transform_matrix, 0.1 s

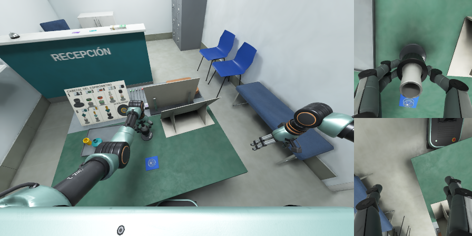R 382 -448 288, 0 0 -100, 0 100 0, 126, tips 0 -75 146, 12 74 147, -12 74 147. L 604 231 94, -1 1 -100, 33 -94 -1, 50, tips 0 34 145, 12 -33 146, -12 -34 146. Base. Head 0 52. Camera 129 -2 834, 61 0 -79, 0 -100 0
right matrix: -1.000 0.000 -0.003 0.382 0.000 1.000 0.002 -0.448 0.003 0.002 -1.000 0.288; gripper: 0.126; thumb: 0.000 -0.075 0.146; index: 0.012 0.074 0.147; middle: -0.012 0.074 0.147
left matrix: 0.944 0.329 -0.008 0.604 0.329 -0.944 0.009 0.231 -0.005 -0.011 -1.000 0.094; gripper: 0.050; thumb: 0.000 0.034 0.145; index: 0.012 -0.033 0.146; middle: -0.012 -0.034 0.146
base: 0.000 0.000 0.000
head: -0.001 0.908

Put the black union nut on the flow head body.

right matrix: -1.000 0.000 -0.002 0.381 0.000 1.000 0.000 -0.448 0.002 0.000 -1.000 0.288
left matrix: 0.958 0.287 -0.004 0.600 0.287 -0.958 0.010 0.231 -0.001 -0.011 -1.000 0.085; gripper: 0.035; thumb: 0.000 0.001 0.133; index: 0.012 -0.007 0.139; middle: -0.012 -0.006 0.138
